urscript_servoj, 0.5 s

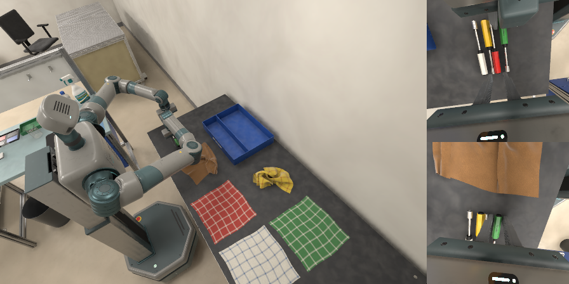R joints 68 -12 -92 82 68 -89 5, 459 220 14, 0 0 -100, -100 0 0, 29. L joints 70 65 -86 119 76 -82 -36, 493 365 60, 0 0 -100, -100 0 0, 30. Torso joints 750. Base. Camera 322 -797 1150, 23 60 -77, 85 -50 -13
servoj([1.1920, -0.2046, -1.6135, 1.4396, 1.1947, -1.5583, 0.0834]) # right
rq_move(197) # right
servoj([1.2286, 1.1335, -1.5016, 2.0703, 1.3227, -1.4275, -0.6226]) # left
rq_move(195) # left
set_torso([0.750])
set_base([0.000, 0.000, 0.0000])

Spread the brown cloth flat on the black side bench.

servoj([1.2125, -0.2014, -1.5935, 1.4613, 1.2127, -1.5819, 0.0936]) # right
servoj([1.2321, 1.1335, -1.4996, 2.0717, 1.3264, -1.4317, -0.6220]) # left
set_base([0.000, 0.000, -0.0002])
